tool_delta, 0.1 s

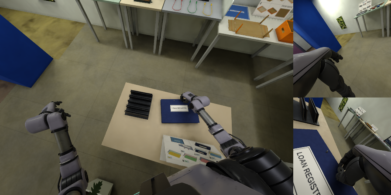R 336 870 314, 0 100 0, -46 0 89, 17, tips 15 29 124, 22 61 125, 5 60 125, -12 43 56, -28 40 51. L -556 654 168, 0 99 15, 70 11 -70, 96, tips 15 12 123, 26 -105 124, 5 -106 125, -16 -106 122, -40 -102 103. Base. Camera 1702, 0 93 36, 100 0 0

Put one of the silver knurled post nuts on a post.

R500500502499500546485t501517495i499492497m500493497r500500500l500500500 L500500500t500500500i500500500m500500500 B500500500
